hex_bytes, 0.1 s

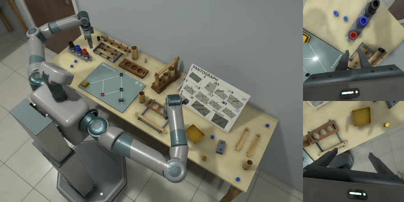R 112 1329 711, 0 100 0, 37 0 -93, 128. L -459 1386 1438, -1 100 5, -19 -5 98, 36. Base. Camera 1534, 0 83 55, 100 0 0

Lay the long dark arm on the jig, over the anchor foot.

800800800800800800000800800800800800800B8481B8D87FC
